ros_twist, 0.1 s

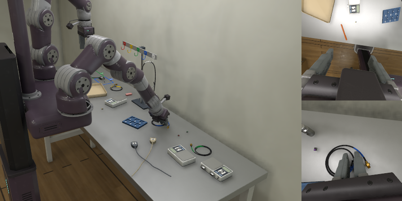R 601 -23 20, 56 24 -80, 40 -92 0, 16. L 314 322 375, 0 0 -100, 0 -100 0, 94. Base. Camera -267 -1168 819, 51 75 -43, 84 -55 3

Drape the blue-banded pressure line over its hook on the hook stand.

right_twist: {linear: {x: 0.047, y: 0.026, z: -0.005}, angular: {x: 0.00, y: 0.01, z: 0.68}}
right_gripper: {position: 0.016}
left_twist: {linear: {x: 0.004, y: -0.004, z: 0.000}, angular: {x: 0.00, y: 0.00, z: 0.00}}
left_gripper: {position: 0.094}
cmd_vel: {linear: {x: 0.000, y: 0.000}, angular: {z: 0.00}}
